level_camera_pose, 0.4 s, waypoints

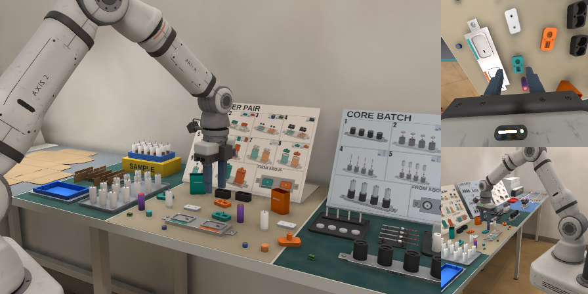R -13 318 980, 0 100 1, 64 0 77, 43. Base. Camera 1208, 0 21 98, 100 0 0
R497580495500600501564500577043 B500500500

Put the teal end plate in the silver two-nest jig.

R500581494500600500563500578043
